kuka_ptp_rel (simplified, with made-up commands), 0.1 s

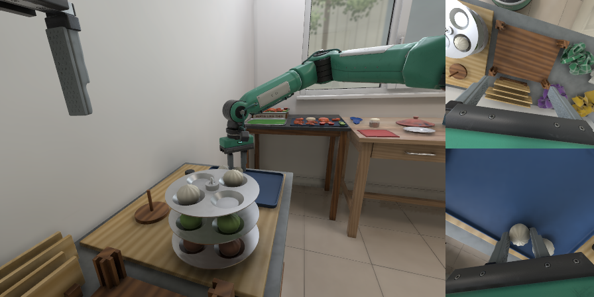R joints 98 56 -116 96 -87 70 -91, 598 -370 860, 0 1 -100, 78 63 0, 38. L joints 113 36 -97 85 -72 99 -131, 639 204 1152, 0 0 -100, 0 100 0, 110. Torso joints 612. Base. Camera 449 302 1164, 27 -91 -31, -96 -27 -5

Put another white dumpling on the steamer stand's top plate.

R: PTP_REL {A1 0.16, A2 0.05, A3 0.08, A4 0.06, A5 0.09, A6 0.21, A7 -0.02}
R: GRIP(35.5)
